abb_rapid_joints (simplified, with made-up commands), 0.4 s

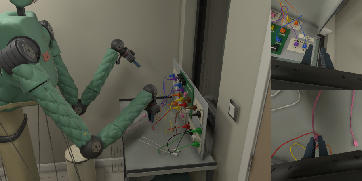R joints 31 14 -44 95 31 -104 8, 731 3 69, 5 4 -100, -63 78 0, 11. L joints 15 -5 7 134 -10 -105 -2, 682 302 336, 65 14 -74, -21 98 0, 24. Torso joints 915. Base. Camera 501 -1434 983, 8 90 -44, 99 -10 -2
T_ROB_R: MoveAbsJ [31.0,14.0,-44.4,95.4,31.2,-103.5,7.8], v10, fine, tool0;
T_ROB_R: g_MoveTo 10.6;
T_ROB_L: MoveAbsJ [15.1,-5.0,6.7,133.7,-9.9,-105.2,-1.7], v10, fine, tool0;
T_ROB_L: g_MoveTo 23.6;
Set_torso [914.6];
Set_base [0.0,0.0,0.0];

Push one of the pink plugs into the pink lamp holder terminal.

T_ROB_R: MoveAbsJ [27.7,12.6,-40.7,101.7,22.4,-98.5,21.9], v150, fine, tool0;
T_ROB_R: g_MoveTo 0.5;
Set_base [0.1,0.0,0.0];
